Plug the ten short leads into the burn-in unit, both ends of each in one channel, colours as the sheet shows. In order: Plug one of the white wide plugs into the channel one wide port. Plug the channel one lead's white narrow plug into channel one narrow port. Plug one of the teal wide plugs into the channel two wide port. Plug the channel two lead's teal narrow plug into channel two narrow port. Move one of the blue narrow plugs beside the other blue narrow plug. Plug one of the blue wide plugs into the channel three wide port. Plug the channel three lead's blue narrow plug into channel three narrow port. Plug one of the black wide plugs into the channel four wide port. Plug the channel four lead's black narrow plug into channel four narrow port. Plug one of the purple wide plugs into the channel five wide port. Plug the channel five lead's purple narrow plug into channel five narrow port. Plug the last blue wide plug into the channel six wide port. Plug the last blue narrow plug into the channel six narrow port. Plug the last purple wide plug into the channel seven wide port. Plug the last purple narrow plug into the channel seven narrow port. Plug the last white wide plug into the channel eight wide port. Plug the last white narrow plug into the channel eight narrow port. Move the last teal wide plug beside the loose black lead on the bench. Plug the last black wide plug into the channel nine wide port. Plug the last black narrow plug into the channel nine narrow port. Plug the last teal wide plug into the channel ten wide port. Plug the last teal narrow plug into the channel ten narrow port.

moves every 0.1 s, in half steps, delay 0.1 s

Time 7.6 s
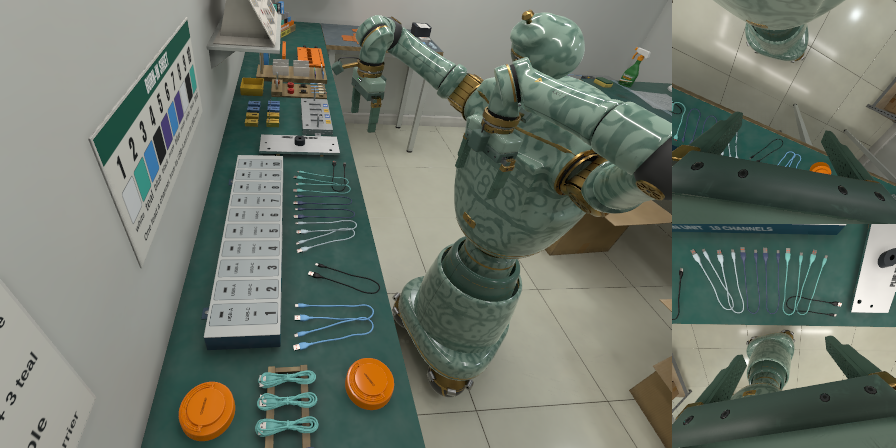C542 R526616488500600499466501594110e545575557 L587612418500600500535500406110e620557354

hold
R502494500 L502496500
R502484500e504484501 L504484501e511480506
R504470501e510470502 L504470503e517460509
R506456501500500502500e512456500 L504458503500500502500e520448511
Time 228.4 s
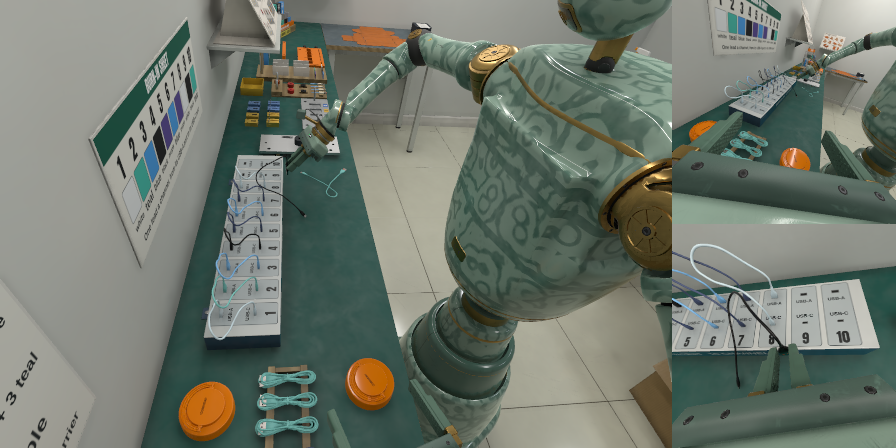C542 R474656484434573483473499596014e564573521 L524624301463521591593500538110e614611267

R391500517501518504500
R391496517501516504500
R407502513500514502500
R422508508500512502500
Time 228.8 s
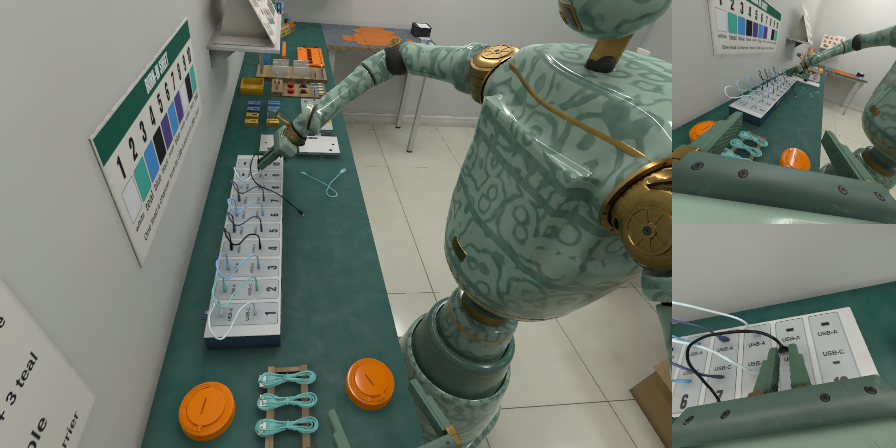C542 R450657487430571492486498599014e546578510 L524624301463521591593500538110e614611267

R448512504500508502500
R468510503
R486504503
R496500501
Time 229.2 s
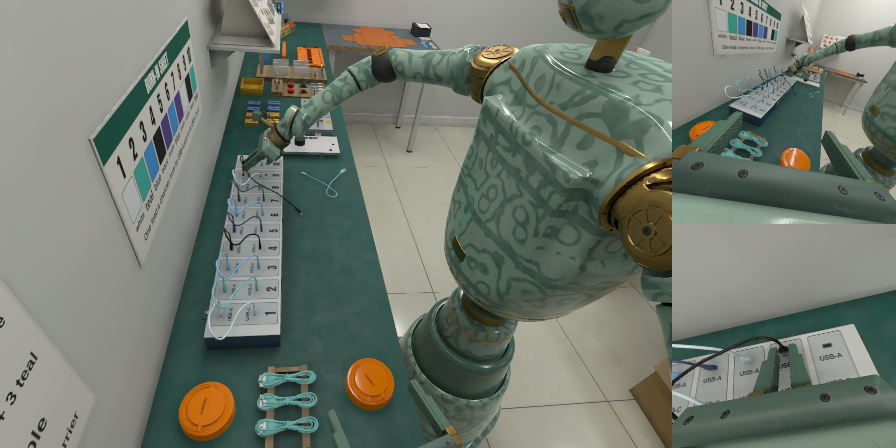C542 R442660488429570494490498599014e540581504 L524624301463521591593500538110e614611267

hold
hold
R500498500
hold
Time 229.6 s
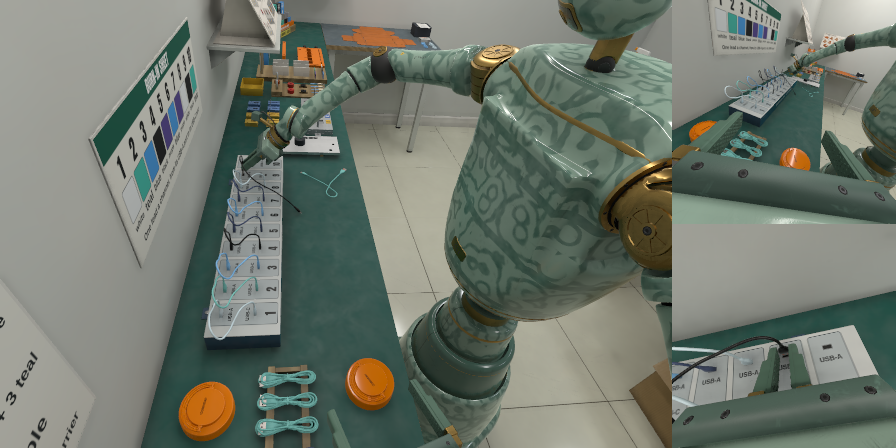C542 R442660488429570494490498599014e540581504 L524624301463521591593500538110e614611267

hold
hold
hold
hold
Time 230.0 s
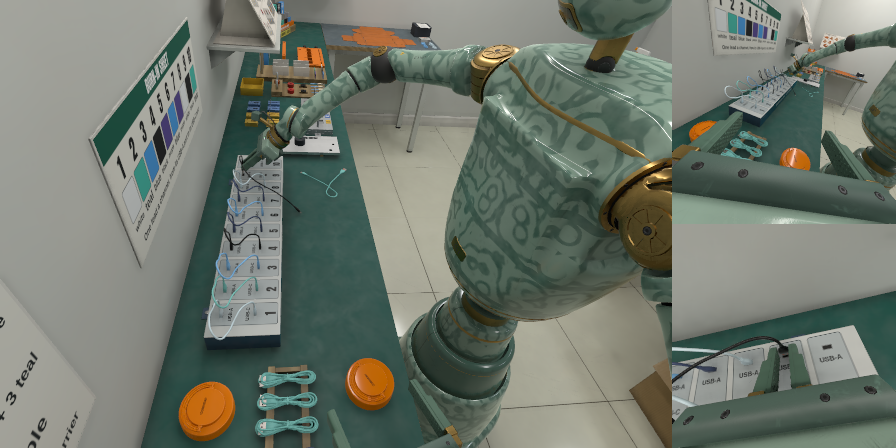C542 R442660488429570494490498599014e540581504 L524624301463521591593500537110e614611267

hold
hold
hold
hold
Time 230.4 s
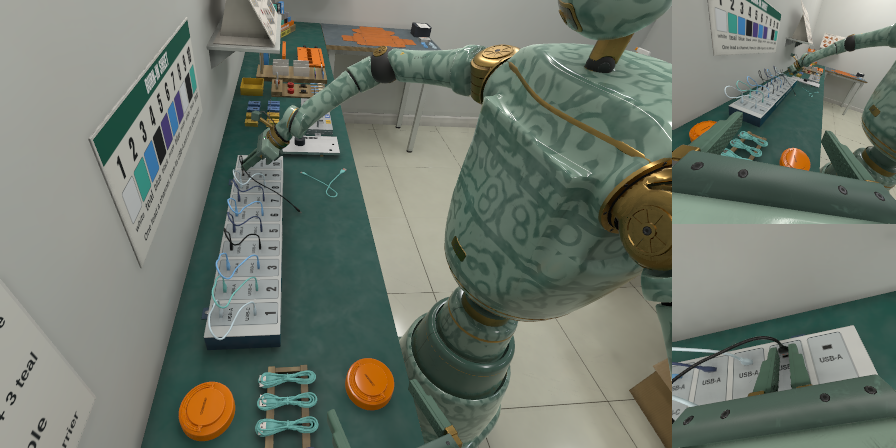C542 R442660488429570494490498599014e540581504 L524624301463521591593500537110e614611267

R500504500
R502510502
R502514502
R502514502
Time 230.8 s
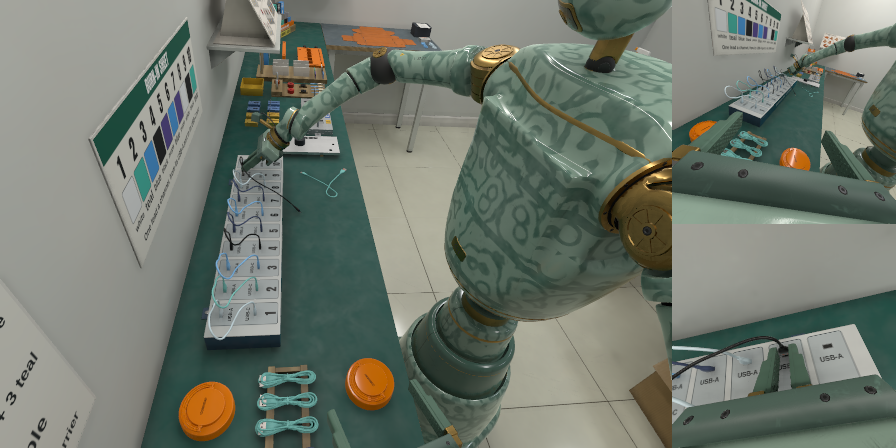C542 R443662488429570494490498599014e539582504 L524624301463521591593500537110e614611267

R500512500
R500512500
R500510500
hold
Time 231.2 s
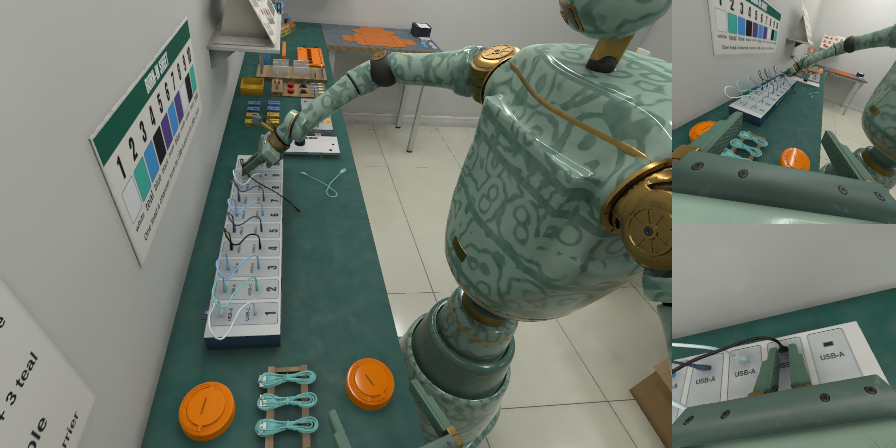C542 R443663488429570494490498599014e539583503 L524624301463521591593500537110e614611267

hold
hold
R500512500
R500518500
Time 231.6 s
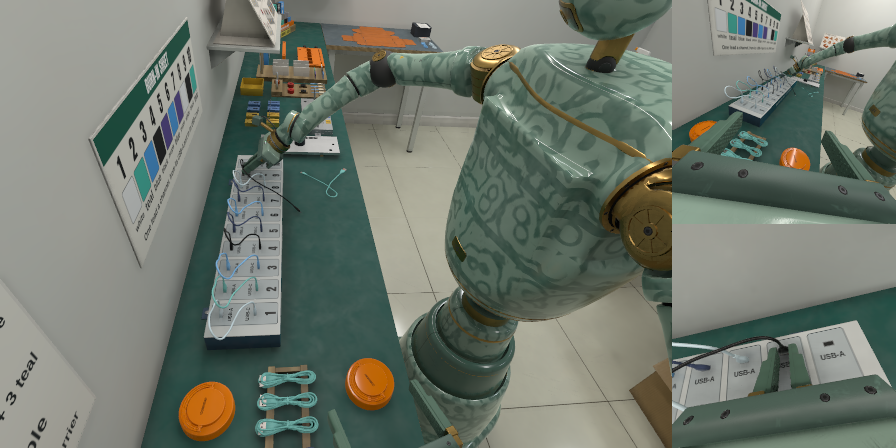C542 R443663488429570494490498599014e539584503 L524624301463521591593500537110e614611267

R500522500
R500526500
R500532500
R502534500
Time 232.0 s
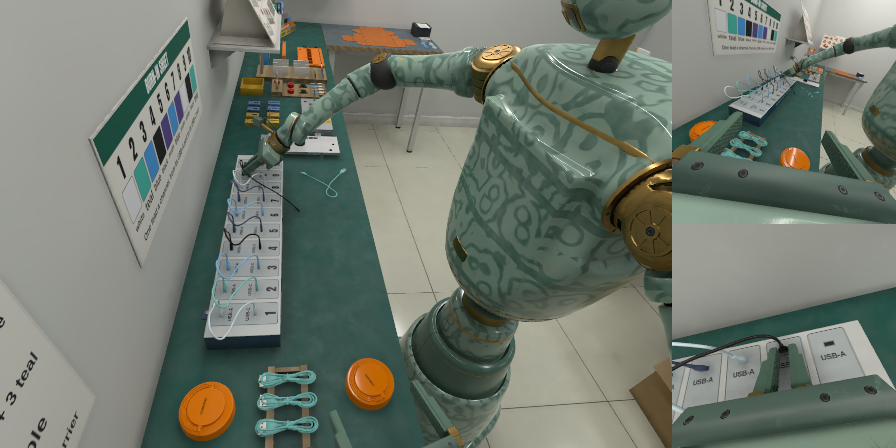C542 R442665488428569494490498599014e539585502 L524624300463521591593500537110e614611267

R502528500
R502524502
R502514502
R502504502
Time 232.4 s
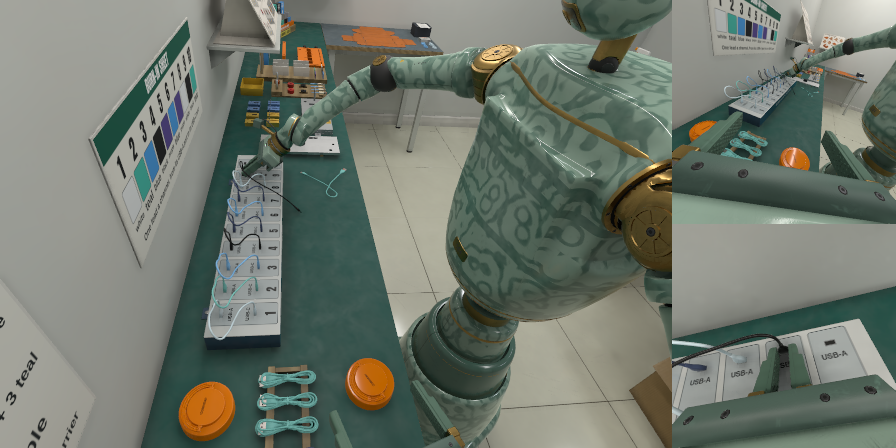C542 R442665488427569494490498599014e539586502 L524624300463521591593500538110e614611267

R502500500
hold
hold
hold
